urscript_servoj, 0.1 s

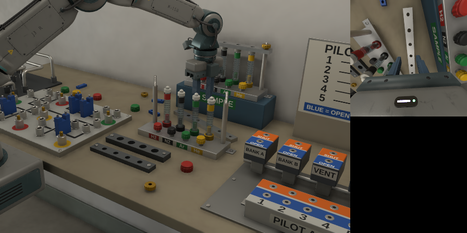R joints 28 47 -3 65 2 68 -104, 617 -320 949, 0 0 -100, 95 -30 0, 40. Torso joints 490. Base. Camera -357 -849 1369, 77 49 -40, 55 -83 3
servoj([0.4933, 0.8250, -0.0515, 1.1362, 0.0380, 1.1818, -1.8090])
rq_move(162)
set_torso([0.490])
set_base([0.000, 0.000, 0.0000])

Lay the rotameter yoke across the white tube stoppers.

servoj([0.4968, 0.8845, -0.0466, 1.1585, 0.0374, 1.0960, -1.8054])
set_base([0.000, 0.000, 0.0001])
